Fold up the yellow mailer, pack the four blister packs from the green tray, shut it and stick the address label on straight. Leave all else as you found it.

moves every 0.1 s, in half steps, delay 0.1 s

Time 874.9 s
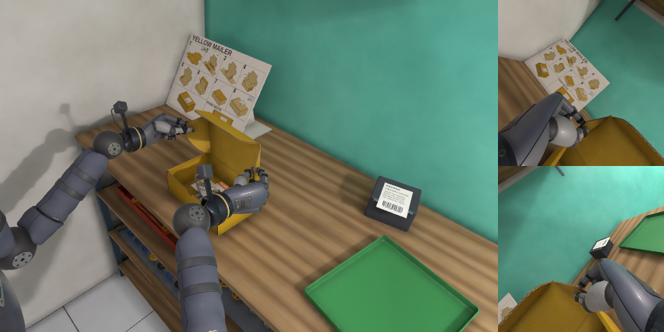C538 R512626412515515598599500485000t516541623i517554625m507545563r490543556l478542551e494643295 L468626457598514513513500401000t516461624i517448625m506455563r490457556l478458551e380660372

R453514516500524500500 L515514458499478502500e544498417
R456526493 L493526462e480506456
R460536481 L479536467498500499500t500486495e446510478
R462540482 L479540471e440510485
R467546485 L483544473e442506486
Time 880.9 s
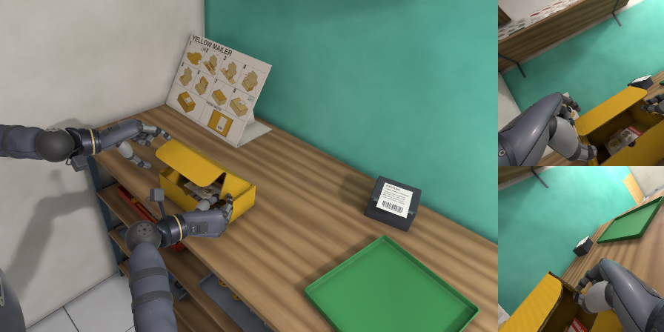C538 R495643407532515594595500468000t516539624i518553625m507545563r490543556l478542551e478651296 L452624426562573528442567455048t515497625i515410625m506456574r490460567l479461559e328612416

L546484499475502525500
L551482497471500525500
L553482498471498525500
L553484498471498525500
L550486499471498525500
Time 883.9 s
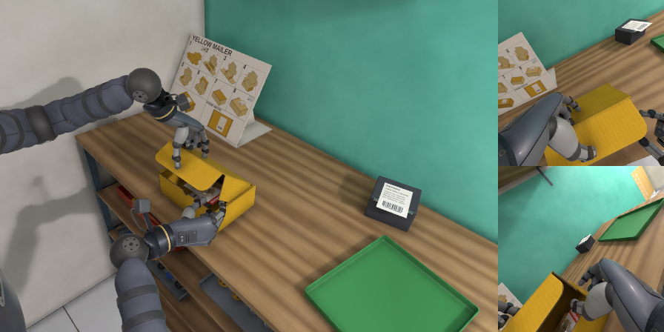C538 R488641398523516596597500476016t515525624i515569625m506543573r490540564l479539559e480653286 L473629426505596473436483425049t515497625i516409625m506456574r490460567l479461559e381612430

hold
R500500500
Lt500497500i500505500r500500499
Lt500493500i500508500m500500498r500500498l500500499
Li500507500m500500497r500500497l500500498
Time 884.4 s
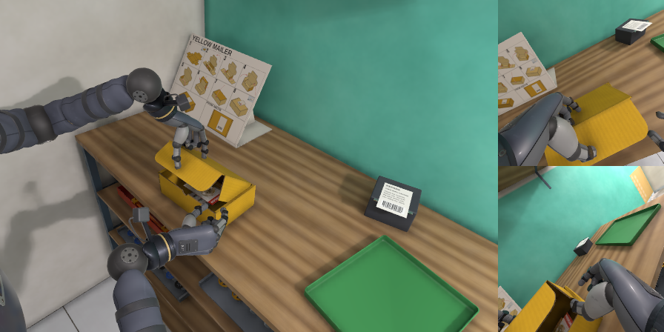C538 R489640392523515596597500477016t515525624i515569625m506543574r490540566l478539559e482653281 L473629426505596473436483425048t515497625i515410626m506456574r490460567l479461559e381612430

L500502500503500499500t500493500i500507500
L504504502508500493500t500494500i500507500m500500498r500499498
L504506502515500488500t500494500i500507500
L502510501519500485500t501492500i501506500
L500512500521500482500t501491500i501505500
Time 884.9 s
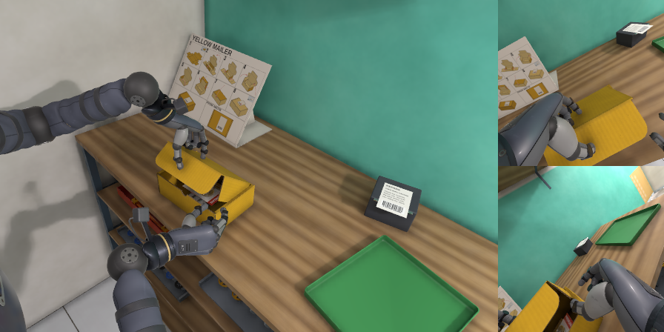C538 R489640392523515596597500476016t515525624i515569625m506543574r490540566l478539559e482653282 L473629427510597479435490424040t515492624i515417626m506456571r490460563l479461557e379613430

L500512500521500482500t500491499i500505499
L500512500521500482500t500492499i500506499
L500514500521500482500t500492499i500506499
L500516500522500480500i501506500
L500516500522500480500i500504500
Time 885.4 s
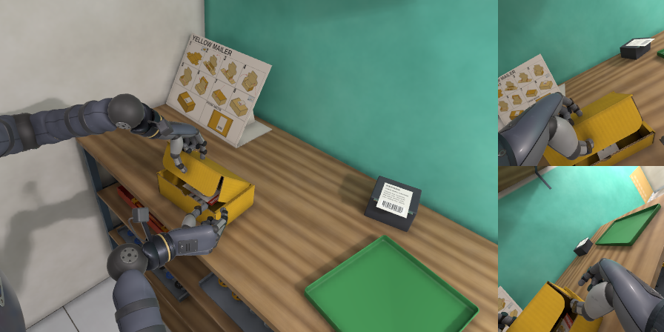C538 R489640392523515596597500476016t515525624i515569625m506543574r490540566l478539559e482653282 L474632427526597498436516425030t515485624i515423625m506456570r490459563l479461557e371617428

L500516500521500482500t500492500i500505500l500499499
L500514500523500483500i500505500r500500499
L500512500517500484500t499493500i500506500m500500499e478512491
Lm500500498r499500498l500500499
L502504501i501506499m500500497r499499498l500500498
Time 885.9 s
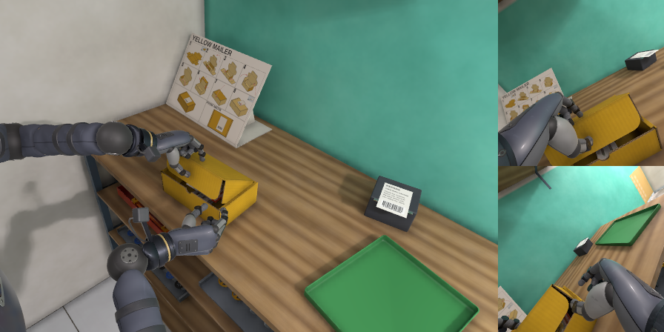C538 R489640392523515596597500476016t515525624i515569625m506543574r490540566l478539559e482653282 L474635427541590516440540431025t515481624i515425626m506456570r490459562l479460556e363621425

Li501505499m500500497r500499497
Lt500497499i501503499r500499498l501499498
Lt500499500i500501500l501500499
L500512500507498495500m500500502r500500501l501500501
L496526498518496487500t499500500i500501500m500500503r500501502l500501502
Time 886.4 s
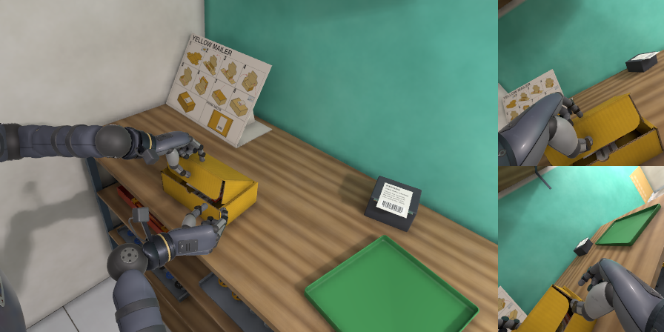C538 R489640392523515596597500476016t515525624i515569625m506543574r490540566l478539559e482653282 L474635428542589517441541431025t515481624i515426625m506456567r490458559l479459554e363622425

L490534493520496483500t499500500i500501500m500500503r500501503
L487534486516496486500m500500502l500500502
L486528484504498497500i500501500m500500502r500500502
L485520481485500510500t501500500
L484516483476500519500t501502500i500501500m500500504r500500502l500500502
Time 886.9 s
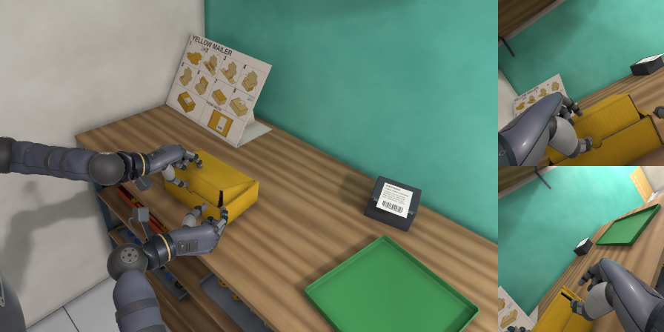C538 R489640392523515596597500476016t515525624i515569625m506543574r490540566l478539559e482653282 L472642425550582528447554435027t514482624i515422626m506456570r490459563l478460557e358628420

L486518484472500524500r500500502
L490524488472500524500i500502499r500500502e516484513
L495530493473500522500i500503499e517486511
L497526496480500517500l501501501
L498514499491500509500i500504500
